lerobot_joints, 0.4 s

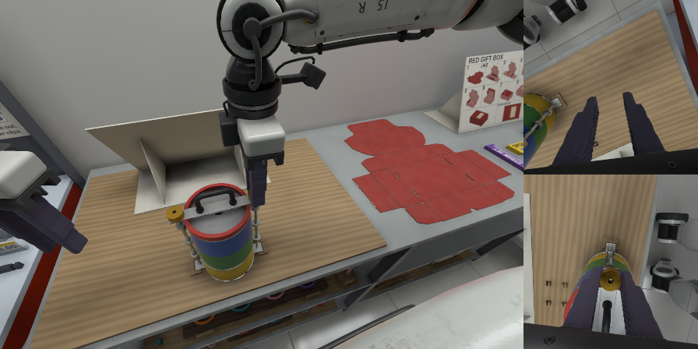R joints 121 32 -105 111 -65 83 -10, 388 -110 234, 0 0 -100, -99 11 0, 26. L joints 98 49 -81 113 -79 101 -137, 405 202 225, 0 -1 -100, 39 92 0, 34. Torso joints 362. Base. Head -21 45. Camera 146 -30 533, 66 -25 -71, -36 -93 0
{"right_j1.pos": 120.5, "right_j2.pos": 32.5, "right_j3.pos": -105.1, "right_j4.pos": 111.1, "right_j5.pos": -65.3, "right_j6.pos": 83.2, "right_j7.pos": -10.1, "right_grip.pos": 21, "left_j1.pos": 98.1, "left_j2.pos": 49.1, "left_j3.pos": -81.1, "left_j4.pos": 113.1, "left_j5.pos": -79.0, "left_j6.pos": 101.3, "left_j7.pos": -137.2, "left_grip.pos": 26, "t1.pos": 361.9, "forward.pos": 0.0, "left.pos": 0.0, "turn_left.pos": 0.0, "pan.pos": -20.9, "tilt.pos": 45.0}

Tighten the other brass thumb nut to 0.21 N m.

{"right_j1.pos": 126.6, "right_j2.pos": 30.7, "right_j3.pos": -111.8, "right_j4.pos": 111.0, "right_j5.pos": -61.1, "right_j6.pos": 78.5, "right_j7.pos": 37.7, "right_grip.pos": 8, "left_j1.pos": 98.2, "left_j2.pos": 49.1, "left_j3.pos": -81.1, "left_j4.pos": 113.1, "left_j5.pos": -78.9, "left_j6.pos": 101.3, "left_j7.pos": -137.2, "left_grip.pos": 26, "t1.pos": 360.7, "forward.pos": 0.0, "left.pos": 0.1, "turn_left.pos": 0.0, "pan.pos": -20.8, "tilt.pos": 45.0}
